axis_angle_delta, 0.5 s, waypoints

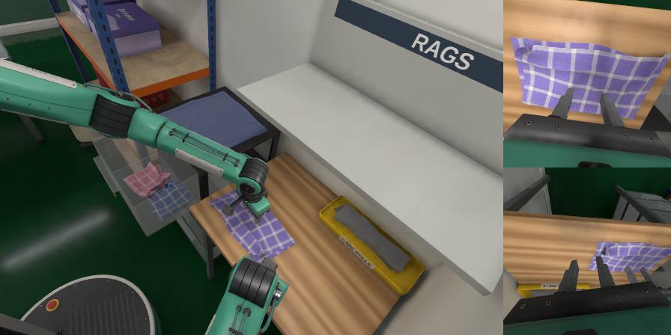R 642 -198 914, 37 22 -91, -51 86 0, 32. L 709 11 851, 11 2 -99, -16 99 0, 48. Base. Camera 464 -349 1575, 34 56 -76, 90 -42 9

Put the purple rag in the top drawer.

right position: 0.0 0.0 0.0
left position: 0.3 0.0 -4.2; rotation: -0.13 0.98 -0.18 2.1
base: 0.0 0.0 0.0
